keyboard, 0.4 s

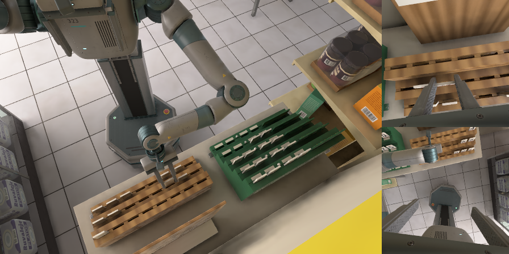R -253 507 477, 0 100 0, -99 0 -14, 128. L -76 1003 227, 21 90 -38, -88 0 -48, 43. Base. Camera 1150, 1 90 43, 100 -1 0

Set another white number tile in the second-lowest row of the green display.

L> d48 r27 w46 x10
